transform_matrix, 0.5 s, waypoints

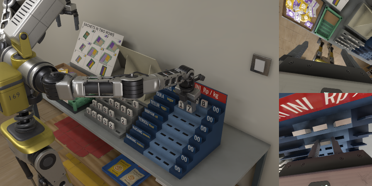R 572 -484 197, 26 1 -97, 1 -100 -1, 37. L 403 221 469, 0 0 -100, 30 -95 0, 110. Base. Camera -445 -1208 1043, 59 61 -53, 71 -70 -2
right matrix: 0.966 0.010 0.258 0.572 0.008 -1.000 0.008 -0.484 0.258 -0.006 -0.966 0.197; gripper: 0.037
left matrix: 0.954 0.299 0.001 0.403 0.299 -0.954 0.000 0.221 0.001 0.000 -1.000 0.469; gripper: 0.110
base: 0.000 0.000 0.000

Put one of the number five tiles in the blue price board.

right matrix: 0.966 0.010 0.258 0.557 0.008 -1.000 0.008 -0.482 0.258 -0.005 -0.966 0.226
left matrix: 0.954 0.299 0.001 0.403 0.299 -0.954 0.000 0.220 0.001 0.000 -1.000 0.469
